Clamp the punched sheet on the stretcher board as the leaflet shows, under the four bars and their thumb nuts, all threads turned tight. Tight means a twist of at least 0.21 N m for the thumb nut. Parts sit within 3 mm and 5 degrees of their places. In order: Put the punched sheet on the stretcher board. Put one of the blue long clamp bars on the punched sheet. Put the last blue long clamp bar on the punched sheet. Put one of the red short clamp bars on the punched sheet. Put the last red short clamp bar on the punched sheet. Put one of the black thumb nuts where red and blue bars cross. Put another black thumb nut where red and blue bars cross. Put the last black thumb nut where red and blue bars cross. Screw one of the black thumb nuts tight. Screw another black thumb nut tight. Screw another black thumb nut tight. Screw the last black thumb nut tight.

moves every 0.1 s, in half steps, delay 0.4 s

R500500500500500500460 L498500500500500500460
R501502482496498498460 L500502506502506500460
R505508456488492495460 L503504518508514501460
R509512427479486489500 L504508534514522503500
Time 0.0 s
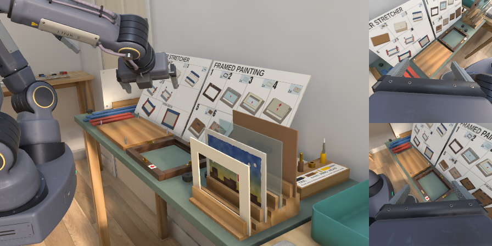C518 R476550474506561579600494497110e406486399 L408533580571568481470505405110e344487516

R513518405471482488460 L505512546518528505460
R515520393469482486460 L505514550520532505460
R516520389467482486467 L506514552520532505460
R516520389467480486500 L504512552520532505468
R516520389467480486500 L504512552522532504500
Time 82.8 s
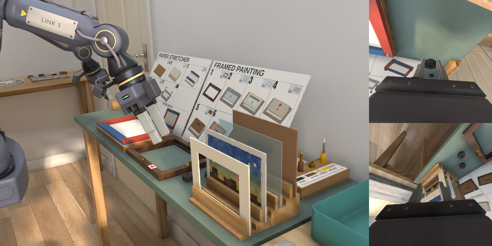C518 R484570432541591489526500596042e387489445 L417591620531591526435500576027e343493572

L579524448500514498500
L556524464500512498500e543532485
L533518480500508498500e529522490
L513508489e514510497
hold
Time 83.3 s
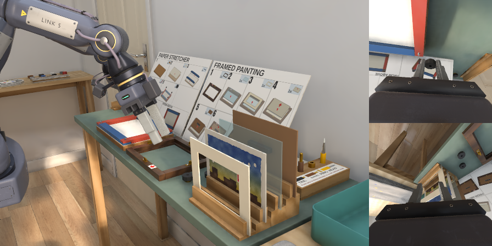C518 R484570432541591489526500596042e387489445 L441594604534591523444500583027e358501567

hold
hold
hold
hold
hold
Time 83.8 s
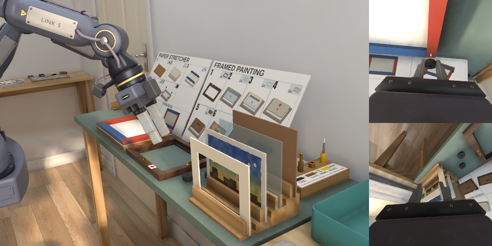C518 R484570432541591489526500596042e387489445 L446597601535591521447500585027e362504566

L496498502
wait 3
L492506497
L489514493
L492514497
L498512502
L502508504
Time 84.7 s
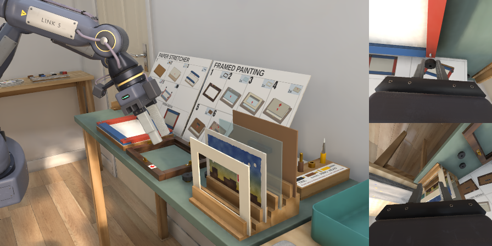C518 R484570432541591489526500596042e387489445 L445598601535591521447500585027e362504566

L504506504
L502502504
L502502504500504500500
L500502502500516500500
L498504500500530500500
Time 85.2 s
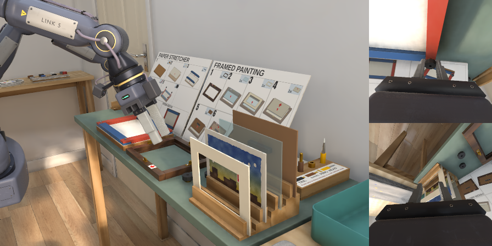C518 R484570432541591489526500596042e387489445 L446601601535591521447500585027e363505566

L496502500500536500500
L496500500500538500500
L496500500500540500500
L498500500500536500500
L498500500500524500500
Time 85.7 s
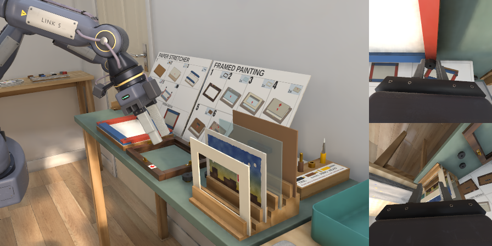C518 R484570432541591489526500596042e387489445 L446602601538591515463500593027e361505573

hold
hold
hold
L496500500500500498511
hold
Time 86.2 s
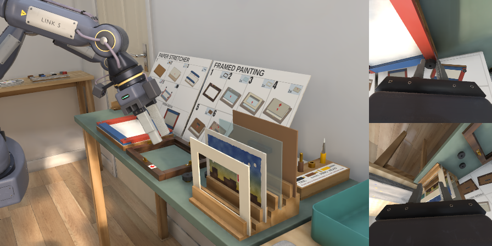C518 R484570432541591489526500596042e387489445 L446602601541591505487500599027e358506582

L496500500500500500500
hold
hold
hold
L498490500
L494478500
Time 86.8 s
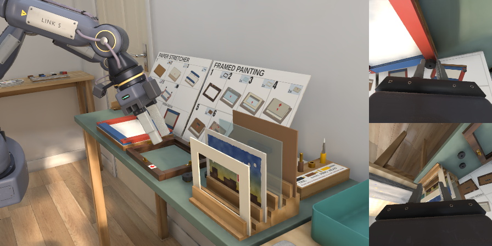C518 R484570432541591489526500596042e387489445 L446602601541591505487500599036e358506582

L490458505500502500504
L487438513500506500500
L490424531500510500500
L494426553500516500500
L499434570500520498500
